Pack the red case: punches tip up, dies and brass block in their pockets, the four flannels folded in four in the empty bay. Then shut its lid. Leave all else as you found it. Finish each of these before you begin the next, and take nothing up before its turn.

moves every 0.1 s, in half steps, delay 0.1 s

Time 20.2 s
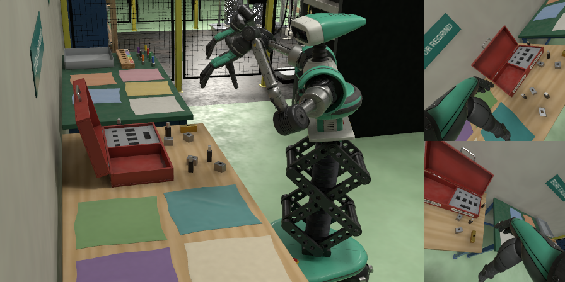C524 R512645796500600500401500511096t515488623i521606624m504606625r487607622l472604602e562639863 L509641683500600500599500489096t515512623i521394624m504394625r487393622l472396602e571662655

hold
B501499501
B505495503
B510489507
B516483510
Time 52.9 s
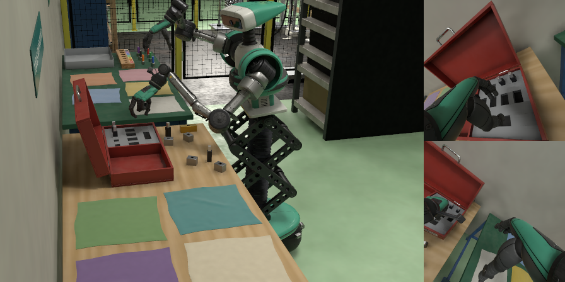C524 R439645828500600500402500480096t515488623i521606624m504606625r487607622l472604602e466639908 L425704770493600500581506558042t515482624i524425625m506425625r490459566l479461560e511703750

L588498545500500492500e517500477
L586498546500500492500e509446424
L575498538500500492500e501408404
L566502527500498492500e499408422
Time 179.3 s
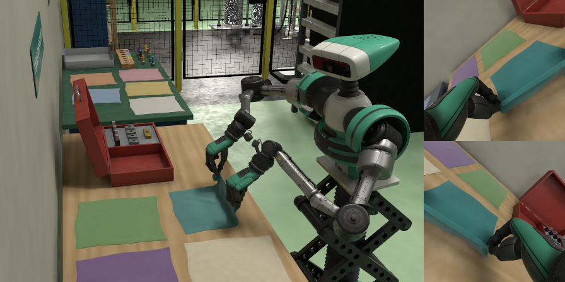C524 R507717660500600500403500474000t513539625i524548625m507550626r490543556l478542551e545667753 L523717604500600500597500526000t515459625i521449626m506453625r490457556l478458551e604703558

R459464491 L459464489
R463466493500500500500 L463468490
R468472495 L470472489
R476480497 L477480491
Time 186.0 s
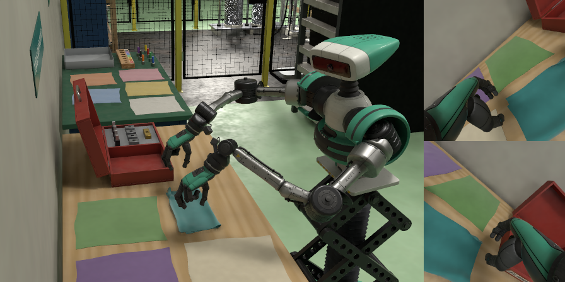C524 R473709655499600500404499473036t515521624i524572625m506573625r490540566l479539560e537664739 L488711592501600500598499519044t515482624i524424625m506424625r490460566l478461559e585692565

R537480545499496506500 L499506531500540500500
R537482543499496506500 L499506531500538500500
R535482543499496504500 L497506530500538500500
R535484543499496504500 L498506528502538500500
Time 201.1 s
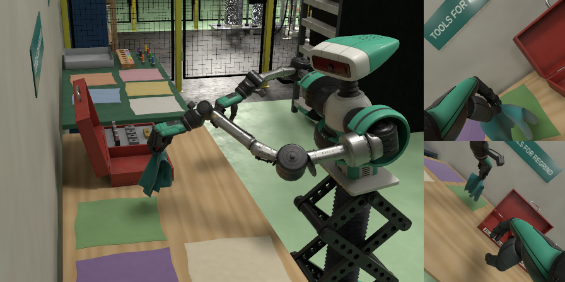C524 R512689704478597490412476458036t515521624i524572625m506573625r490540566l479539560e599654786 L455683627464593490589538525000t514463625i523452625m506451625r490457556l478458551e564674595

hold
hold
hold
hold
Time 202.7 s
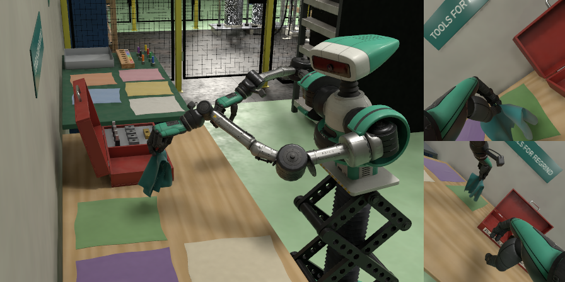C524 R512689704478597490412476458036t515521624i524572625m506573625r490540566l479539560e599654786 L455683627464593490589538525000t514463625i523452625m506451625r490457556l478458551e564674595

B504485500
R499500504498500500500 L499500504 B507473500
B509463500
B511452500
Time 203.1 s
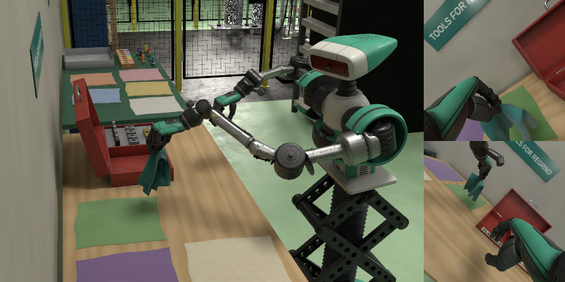C524 R510688708478597490412476458036t515521624i524572625m506573625r490540566l479539560e596654791 L453682630463593490589538525000t514463625i523452625m506451625r490457556l478458551e561674600

B513445500
B515439500
B516435500
B516433500
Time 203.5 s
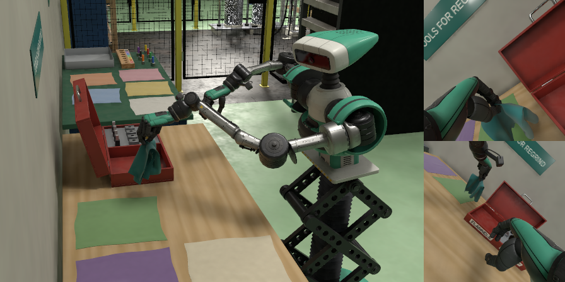C524 R501689726478597489412476459036t515521624i524572625m506573625r490540566l479539560e586654810 L443683648464593490589538525000t514463625i523452625m506451625r490457556l478458551e551674619

B516434500
B516436501
B515441501
B513448500
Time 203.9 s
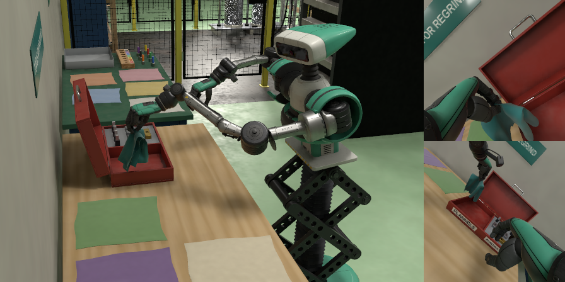C524 R485689753479597489412476459036t515521624i524572625m506573625r490540566l479539560e572654834 L428683675464593490589538525000t514463625i523452625m506451625r490457556l478458551e537674643

B510456499
B508465500
B505477500
B503489500
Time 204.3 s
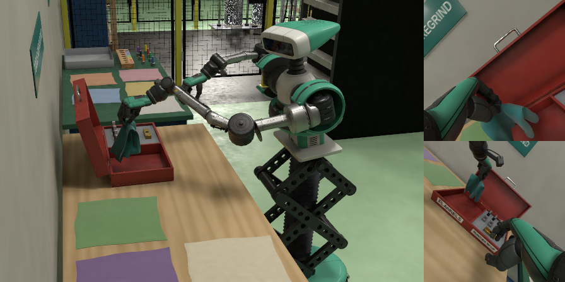C524 R477689768479597489412476459036t515521624i524572625m506573625r490540566l479539560e563654850 L419683690464593490589538525000t514463625i523452625m506451625r490457556l478458551e528674660

hold
hold
hold
hold
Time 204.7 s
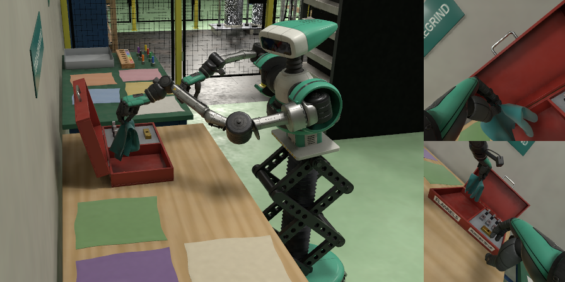C524 R475689771479597489412476458036t515521624i524572625m506573625r490540566l479539560e561654853 L417683693464593490589538525000t514463625i523452625m506451625r490457556l478458551e527674662

hold
hold
hold
hold
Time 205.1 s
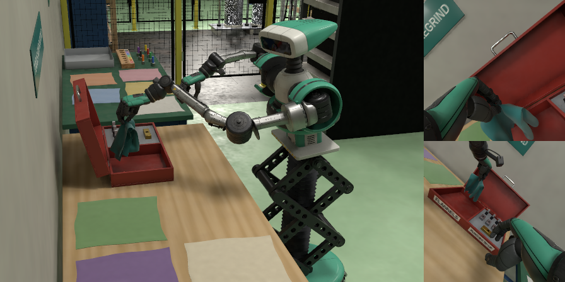C524 R475689772479597489412476459036t515521624i524572625m506573625r490540566l479539560e561654853 L417683694464593490589538525000t514463625i523452625m506451625r490457556l478458551e527674662

hold
hold
hold
hold
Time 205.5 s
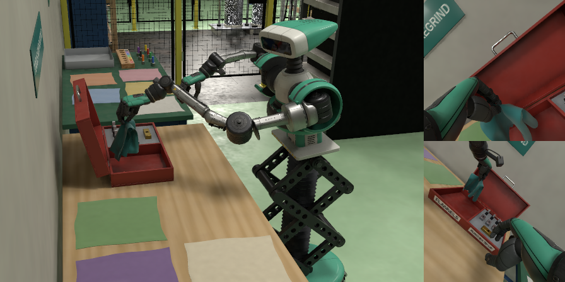C524 R475689772479597489412476459036t515521624i524572625m506573625r490540566l479539560e562654853 L417683694464593490589538525000t514463625i523452625m506451625r490457556l478458551e527674662

hold
hold
hold
hold
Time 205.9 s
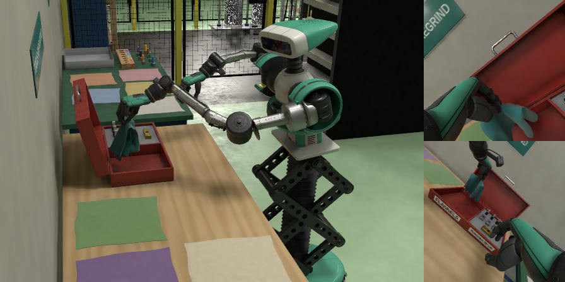C524 R475689772479597489412476458036t515521624i524572625m506573625r490540566l479539560e562654853 L417683694464593490589538525000t514463625i523452625m506451625r490457556l478458551e527674662

hold
hold
hold
hold
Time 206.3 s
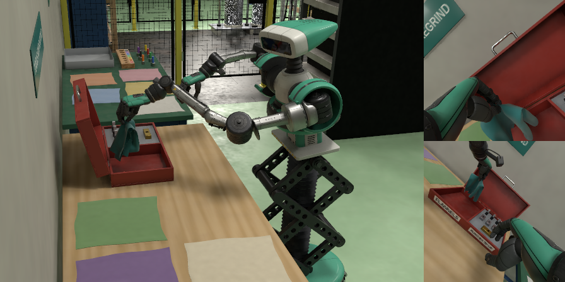C524 R475689772479597489412476458036t515521624i524572625m506573625r490540566l479539560e562654853 L417683694464593490589538525000t514463625i523452625m506451625r490457556l478458551e527674662

hold
hold
hold
hold
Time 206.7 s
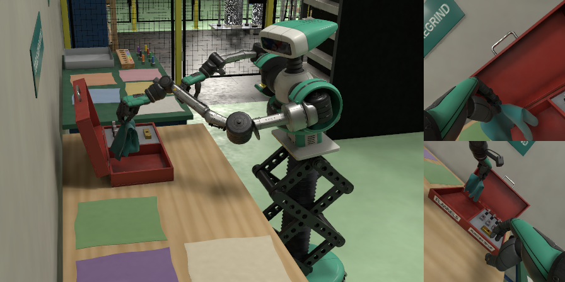C524 R475689772479597489412476459036t515521624i524572625m506573625r490540566l479539560e562654853 L417683694464593490589538525000t514463625i523452625m506451625r490457556l478458551e527674662

hold
hold
hold
hold
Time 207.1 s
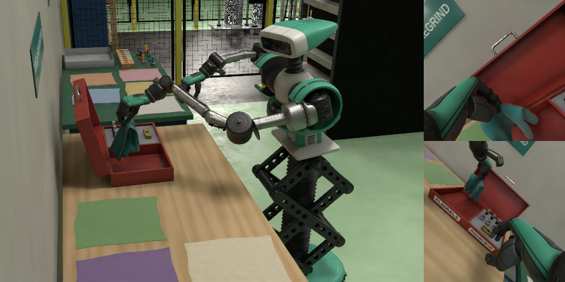C524 R475689772479597489412476459036t515521624i524572625m506573625r490540566l479539560e562654853 L417683694464593490589538525000t514463625i523452625m506451625r490457556l478458551e527674662

hold
hold
hold
hold
hold
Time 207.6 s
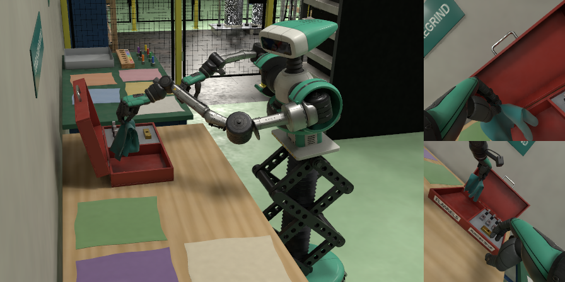C524 R475689772479597489412476458036t515521624i524572625m506573625r490540566l479539560e562654853 L417683694464593490589538525000t514463625i523452625m506451625r490457556l478458551e527674662

hold
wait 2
L500508500
L498516500
L494528499
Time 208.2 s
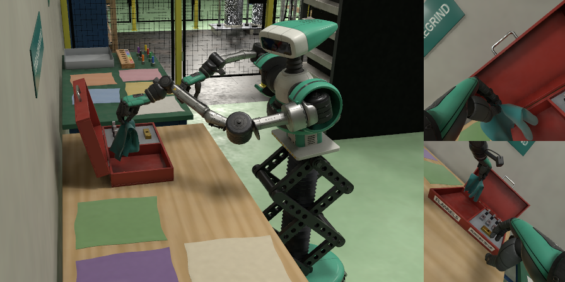C524 R475689772479597489412476459036t515521624i524572625m506573625r490540566l479539560e562654853 L417683694464593490589538525000t514463625i523452625m506451625r490457556l478458551e527674662

L492534498
L492540500
L494540501
L498540502
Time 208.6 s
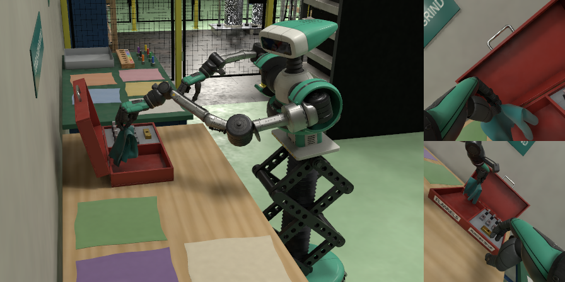C524 R475689772479597489412476458036t515521624i524572625m506573625r490540566l479539560e562654853 L416690693464593490589538525000t514463625i523452625m506451625r490457556l478458551e527677663

L502540500502500498500
L506540499503500497500
L512538501501500496500
L518536504501500494500
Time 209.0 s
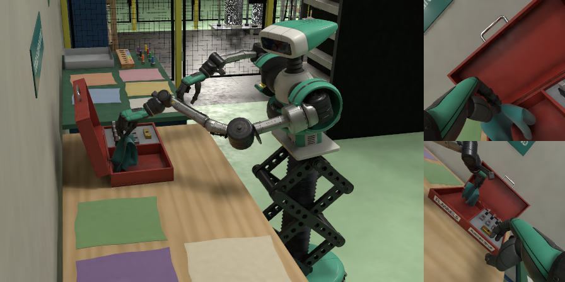C524 R475689772479597489412476458036t515521624i524572625m506573625r490540566l479539560e562654853 L416698694465593491590536525000t514463625i523452625m506451625r490457556l478458551e528680663

L521534507501500494500
L521532507502500492500
L523532505502500492500
L523532505502500492500
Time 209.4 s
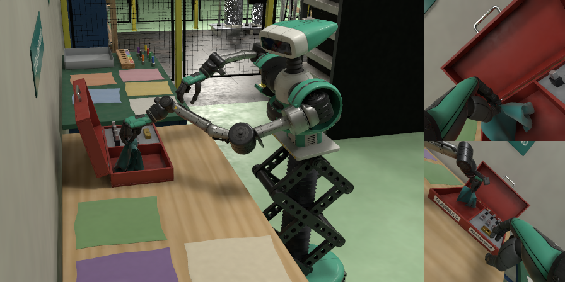C524 R475689772479597489412476458036t515521624i524572625m506573625r490540566l479539560e562654853 L420706695469595492591533525000t514463625i523452625m506451625r490457556l478458551e530685662

L525532506502500492500
L525530508502500492500e509512490
L525530506502500492500
L525530506502500490500
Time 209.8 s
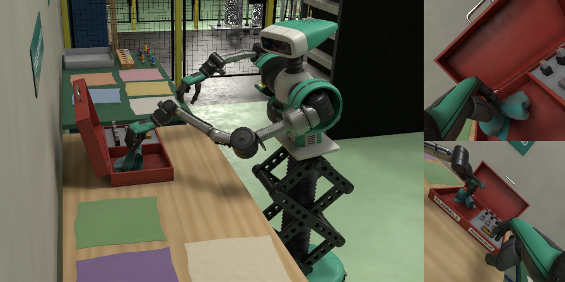C524 R475689772479597489412476458036t515521624i524572625m506573625r490540566l479539560e562654853 L425712696474596493593527525000t514463625i523452625m506451625r490457556l478458551e532688660

L525530508504500491500
L525530508502500490500
L525530506502500490500
L525530506502500490500
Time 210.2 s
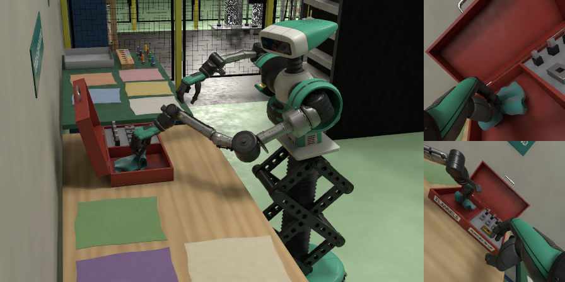C524 R475689772479597489412476458036t515521624i524572625m506573625r490540566l479539560e562654853 L430719698479598495594521526000t514463625i523452625m506451625r490457556l478458551e534691659

L525530506503500488500
L525530508503500488500
L525530508503500488500
L521526505502500490500
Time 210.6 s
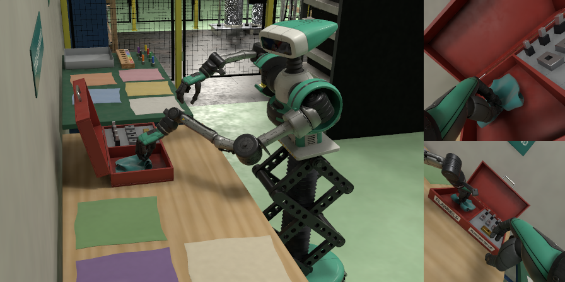C524 R475689772479597489412476458036t515521624i524572625m506573625r490540566l479539560e562654853 L436725699487599496596514526000t515463625i523452625m506451625r490457556l478458551e536694659

L518520504504500493500
L514518503503500495500
L510512502501500496500
L506506501
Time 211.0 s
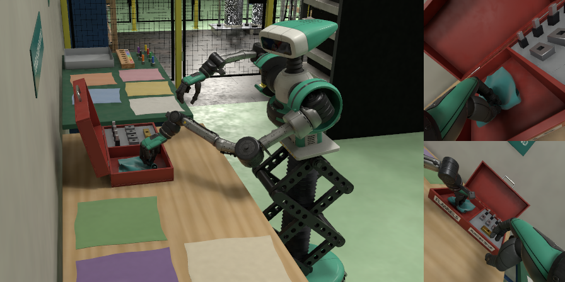C524 R475689772479597489412476458036t515521624i524572625m506573625r490540566l479539560e562654853 L440730700492600499596508526000t515463625i523452625m506451625r490457556l478458551e537697659

hold
hold
hold
Lt505467484i496513493m499512492
Lt502483493i499501498m500500497r500502504l501501503
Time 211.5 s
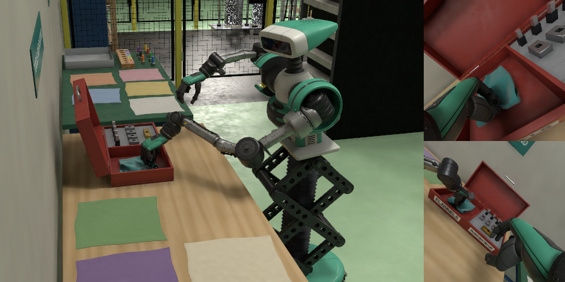C524 R475689772479597489412476458036t515521624i524572625m506573625r490540566l479539560e562654853 L440731701493600498596507526000t515463625i523452625m506451625r490457556l478458551e537697659

Lt501503498i500486501m500487500r501504505l501503505
Lt499511500i498485501m501482502r500502505l500502504
Lt500515501i500482500m500482502
Lt499511501i499489500m500491501r500500502l500500502
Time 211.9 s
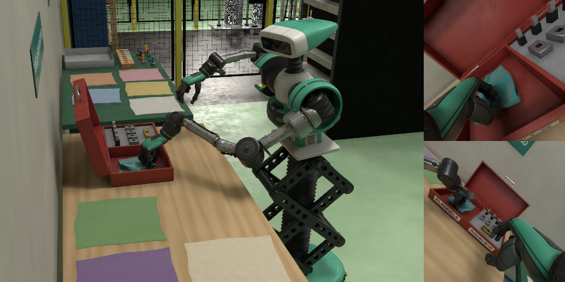C524 R475689772479597489412476458036t515521624i524572625m506573625r490540566l479539560e562654853 L440731700493600498596507526014t515467624i524439625m506437625r490460561l478461556e537697659

Lt500504500i499495500m500498500r500500502
Lr500500502
Li500502500r500500502l501500502
Lt500499500r500500502
Lr500500502
Ll500500501
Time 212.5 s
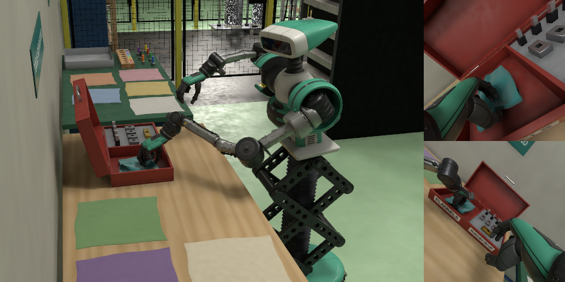C524 R475689772479597489412476459036t515521624i524572625m506573625r490540566l479539560e562654853 L440731701493600498596507526027t515474624i523433625m506432625r490460565l479461558e537697659

hold
L500496500t500503500i500497500m500498500
L500484500
L500468500
L502448498
L503432495
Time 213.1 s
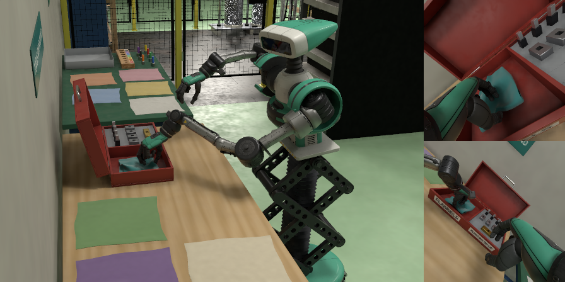C524 R475689772479597489412476458036t515521624i524572625m506573625r490540566l479539560e562654853 L440729701493600498596507526031t515476624i523431625m506431625r490460566l479461559e537696659

L505426487e487472485
L507428477e489472477
L510434465
L511438459
